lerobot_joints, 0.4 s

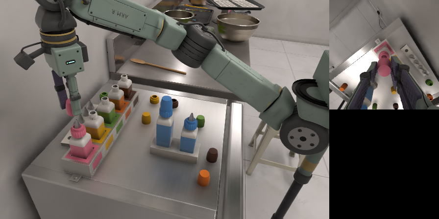R joints 15 114 -75 60 -75 114 -3, 780 179 206, 0 0 -100, 80 -59 0, 30. Torso joints 572. Base. Camera 466 581 538, 19 -79 -58, -96 -26 5
{"j1.pos": 15.2, "j2.pos": 114.1, "j3.pos": -75.1, "j4.pos": 59.7, "j5.pos": -75.2, "j6.pos": 114.0, "j7.pos": -2.6, "grip.pos": 25, "t1.pos": 572.1, "forward.pos": 0.0, "left.pos": 0.0, "turn_left.pos": 0.0}

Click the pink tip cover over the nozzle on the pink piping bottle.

{"j1.pos": 17.5, "j2.pos": 111.2, "j3.pos": -75.6, "j4.pos": 65.4, "j5.pos": -75.6, "j6.pos": 111.1, "j7.pos": -0.2, "grip.pos": 0, "t1.pos": 572.1, "forward.pos": 0.0, "left.pos": 0.1, "turn_left.pos": 0.0}
